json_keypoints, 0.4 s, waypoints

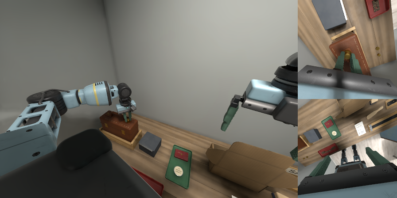R 360 -44 469, 0 0 -100, 0 -100 0, 110. L 394 470 210, 0 0 -100, -91 42 0, 19. Base. Camera 93 56 659, 67 53 -51, 62 -78 0
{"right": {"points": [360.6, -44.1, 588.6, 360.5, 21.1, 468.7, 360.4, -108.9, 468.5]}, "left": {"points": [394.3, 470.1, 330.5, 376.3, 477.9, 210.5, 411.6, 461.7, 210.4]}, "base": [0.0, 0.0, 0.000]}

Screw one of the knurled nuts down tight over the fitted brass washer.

{"right": {"points": [360.2, -43.9, 589.2, 360.3, 21.1, 469.2, 360.3, -108.9, 469.2]}, "left": {"points": [393.6, 469.7, 330.5, 391.8, 479.5, 210.5, 396.1, 460.0, 210.5]}, "base": [0.0, -0.1, 0.000]}
